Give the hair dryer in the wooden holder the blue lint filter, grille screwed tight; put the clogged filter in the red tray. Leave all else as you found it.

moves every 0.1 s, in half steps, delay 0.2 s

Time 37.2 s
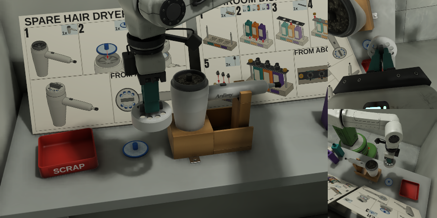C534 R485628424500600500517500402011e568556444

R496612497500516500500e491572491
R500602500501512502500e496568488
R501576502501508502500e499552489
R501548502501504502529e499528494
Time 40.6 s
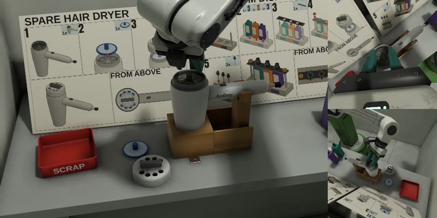C534 R508612450521579557594500466034e569527441

R500522500
R500514500
hold
hold
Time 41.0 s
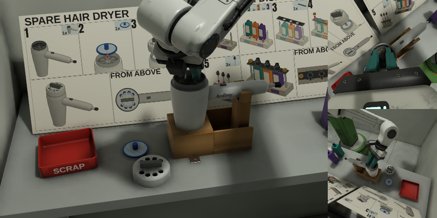C534 R508617450521579557594500466013e567531442

hold
hold
R500482500
R493468499497498499500
R460464497495488498500
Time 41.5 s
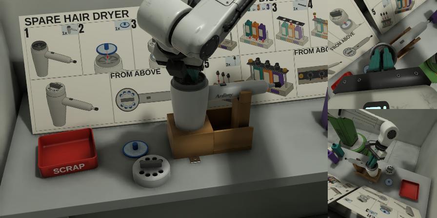C534 R508616450521579557594500466012e568530442

R421472492491476500500
R398496486488462499500
R390520486487454500500e448520505
R389540487488446502500e453530505
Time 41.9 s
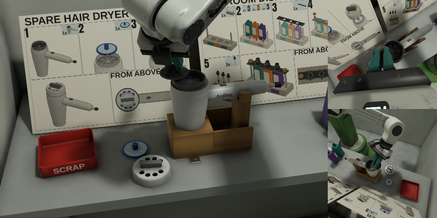C534 R496610449515582555597498477012e564527441

R393552487488442504500
R398560486494438506500
R398562486497436506500
R400566487501436506500
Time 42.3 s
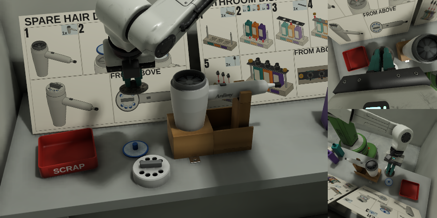C534 R470621446490587549597498523012e551537442

R403568488505438509500
R407570486507442510500
R408568485510446510500
R412566488510454510500
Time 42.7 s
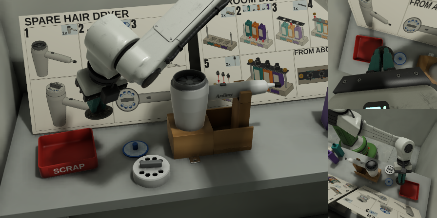C534 R449635444466585541578501563012e544549442

R424560488509464509500
R448548491507478505500
R472534494504488503500
R490520498
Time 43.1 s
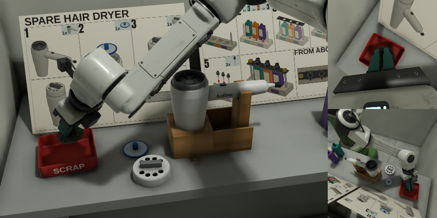C534 R433648441452580535559500581012e535562440

R497506499501498502500
hold
hold
R502512499
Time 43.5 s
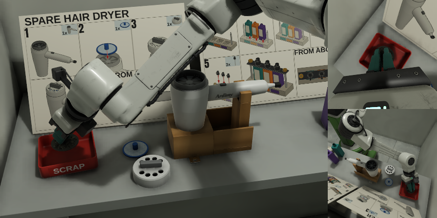C534 R432650441450579535557500582012e535564439

R502526499
R502538499
R502538499
R502534499
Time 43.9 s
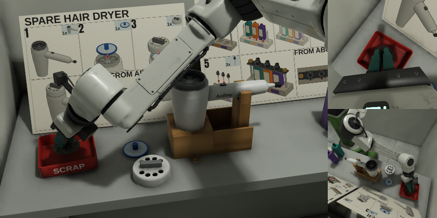C534 R432655441450579535557500582012e534568439

R502524499500500500522
R500512500
R500502500
hold
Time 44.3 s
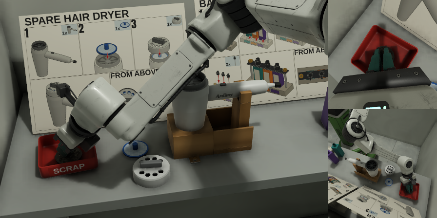C534 R432660441450579535557500582012e534572438

hold
R500500500
hold
hold
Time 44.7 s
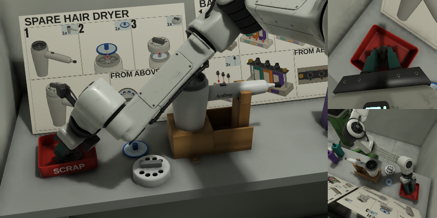C534 R432661441450579535557500582034e534572438

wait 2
R500484500
R505466502500502500500
R531450506496514497500
R558446510495528496500
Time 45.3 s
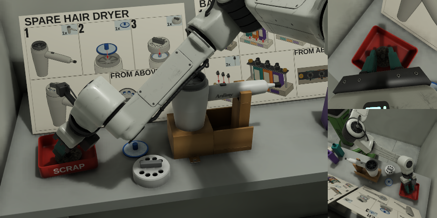C534 R433657441450579535558500582034e535570438

R584456514494542494500e538458516
R604476517494552494500
R614490519496558497500
R614500519499558498500
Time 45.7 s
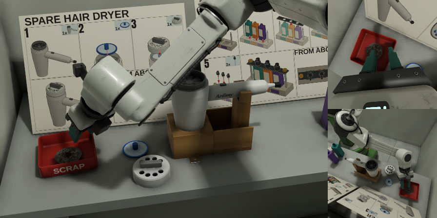C534 R449648444464582544578501562034e543562442

R602516518502552499500
R587530515504544498500
R552538509504528498500
R520534503503514501500
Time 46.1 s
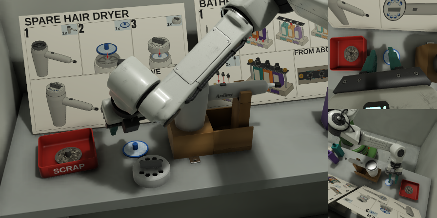C534 R471651447483582554596500529034e553567443

R503522501502506499500
hold
hold
hold
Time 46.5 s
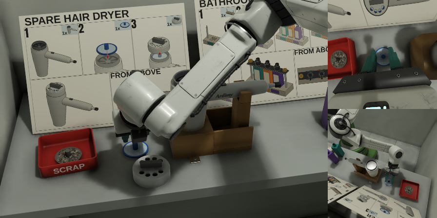C534 R473656448487582556597500523034e553571442

R502510499
R501522497501500502466
R501526497
R500522500
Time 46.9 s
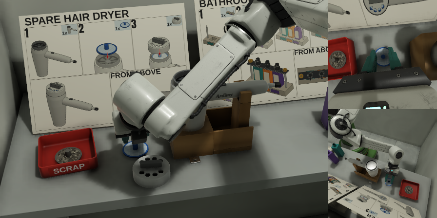C534 R474658448487581557597500523034e553573442

R500514500
hold
hold
hold
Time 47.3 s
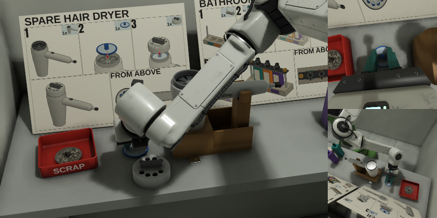C534 R473661447486581557597500523020e552575441

hold
hold
R500482500
R500460500500502500500
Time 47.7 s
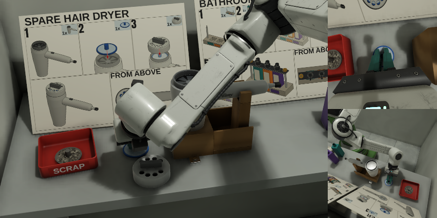C534 R473661447486581557597500523012e552575441

R501428502499506498500
R503404501497512499500
R503388501497516499500e498428510
R504384500499518498500
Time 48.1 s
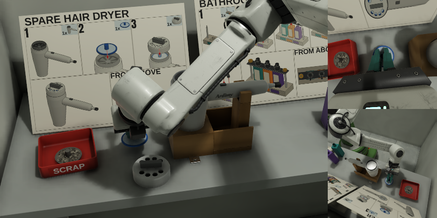C534 R474647447489582557598500519012e554567443

R503382501499520498500
R507386501499522498500
R529394503500522500500
R555408505500522500500
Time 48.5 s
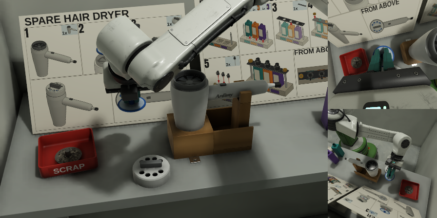C534 R474626448496582557600500507012e553555444

R584438510500522500500e565456499
R604470513501520497500e582468497
R613492512501518497500
R605504510502514499500
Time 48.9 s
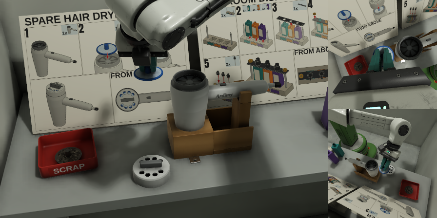C534 R491609449506582557599500490012e567542444

R572514507502510499500
R539520504
R514516501
hold
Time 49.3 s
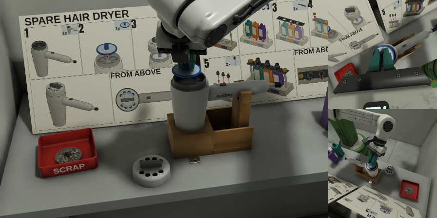C534 R506611451510582557598500482012e579542442

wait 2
R498502501
R497506499
R497508499
R499510498
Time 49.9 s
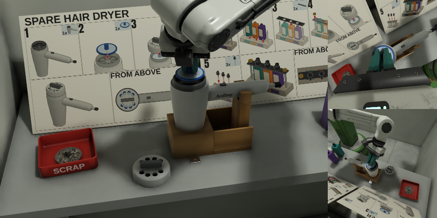C534 R507612451511581557598500482012e580544442

R500510500
R500510500
R500510500
R500510500
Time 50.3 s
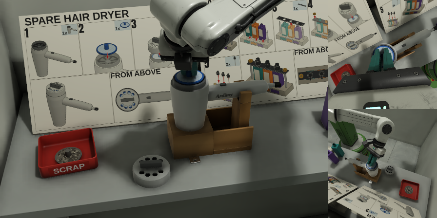C534 R507615451511582557598499482012e580545442

R500510500
R500512500
R500510500
R500500500
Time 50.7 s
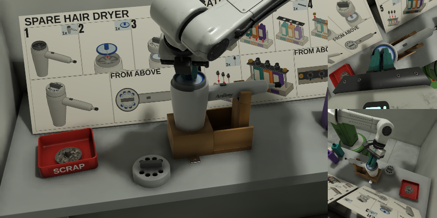C534 R507617451511581557598500482012e580547443

hold
hold
R502500499
hold
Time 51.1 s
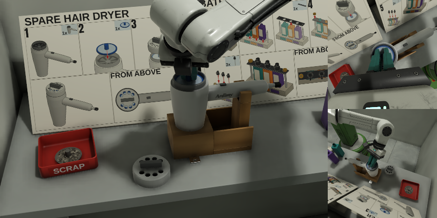C534 R507617451511581557598500482012e580547443

hold
R500500500500500500518
hold
hold
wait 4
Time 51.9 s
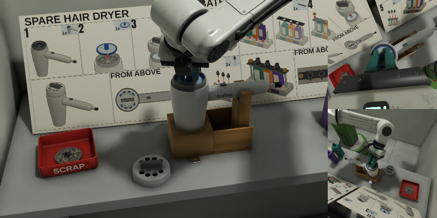C534 R507617451511581557598500482023e580547443

hold
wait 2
R500484500
R498470496499496498528
R482466478497480486500
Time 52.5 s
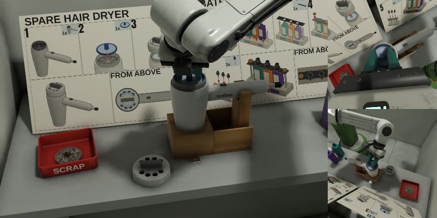C534 R507616451510581557598500482030e580546442

R460472458496460471500
R443488440492444459500
R436506430489434454500
R437536434482426453500
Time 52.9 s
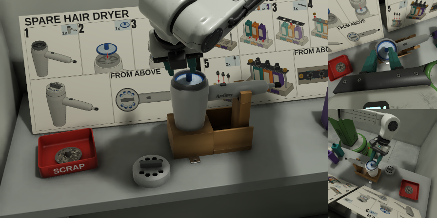C534 R499611443511582557598481509043e568539443

R447564440474424455500
R461586453461422464500
R472596460447422474500
R481598469442420481500
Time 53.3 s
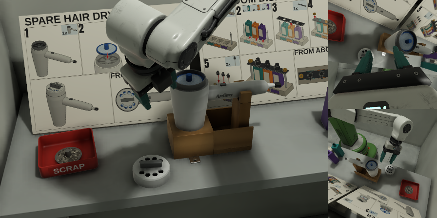C534 R488623430509588546567461563058e553541443

R485596472442420490500
R491588480451430497500
R495576487462442502500
R497556495477460503500
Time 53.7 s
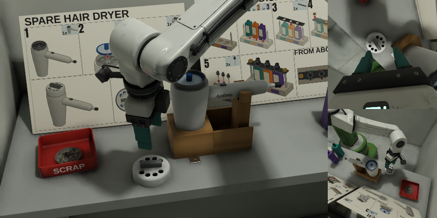C534 R485643424502599511516489598058e558551444

R499536498489478501500
R500518500496492502500
hold
hold
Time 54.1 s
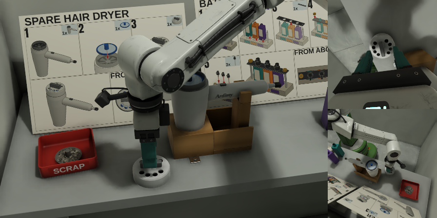C534 R484652423500600500497500600058e559556444

R500498500500500500500
hold
R500502500500500500468
R502512499
R503522496500498500460
R501524497502498499460
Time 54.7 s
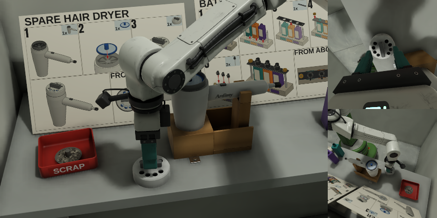C534 R484653423500600500496500600058e559558444

R500522500502498499460
R500514500500500500460
R500504500500500500466
R500500500500500500500
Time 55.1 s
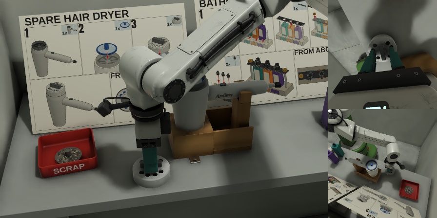C534 R484658423500600500495500600029e558561444

hold
hold
hold
R500484500
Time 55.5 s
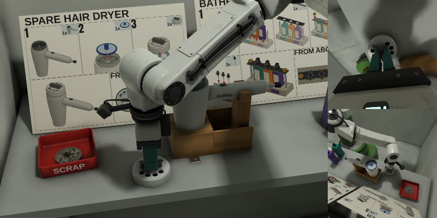C534 R484658423500600500495500600011e558561444

R500464500
R501432502500504500500
R501408502500508500500
R504394503500510500500e518420500
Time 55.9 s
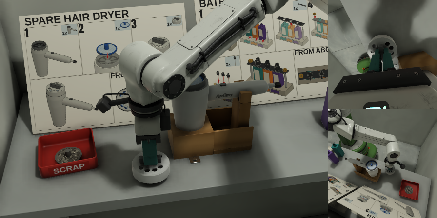C534 R484650423500600500496500600011e560556444

R505392504499512498500e516420496
R509390509499512498500e520420491
R512392514498514501500e532424488
R518392520500514500500e537428485
